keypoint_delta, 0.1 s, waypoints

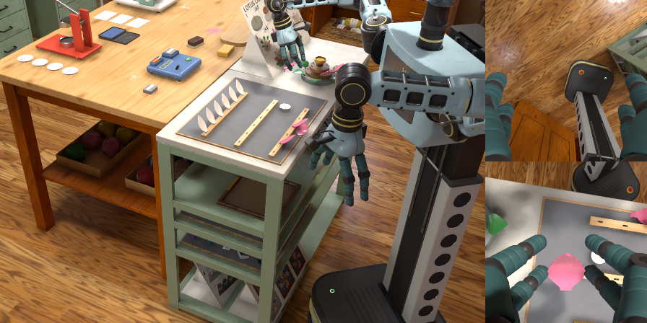R 213 896 1826, 39 91 -14, -28 -2 -96, 37, tips 19 -27 131, 19 26 131, -19 27 131, -19 -27 131. L 219 729 947, 0 100 0, -48 0 88, 112, tips 19 66 131, 19 -66 131, -19 -66 131, -19 66 131. Base. Camera 1918, 2 59 81, 100 -3 0

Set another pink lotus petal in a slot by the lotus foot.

R551493557481501539516503526t500500500i500499500m500495499r500504499 L500500500500500500499500500 B500500500
